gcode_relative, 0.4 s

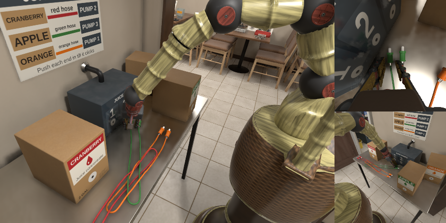R 652 272 29, 39 -24 -89, -68 -73 -10, 33. Base. Camera 35 769 686, 51 -64 -58, -74 -67 9

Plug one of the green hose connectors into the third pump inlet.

G91 G1 X8.3 Y-7.6 Z-2.1
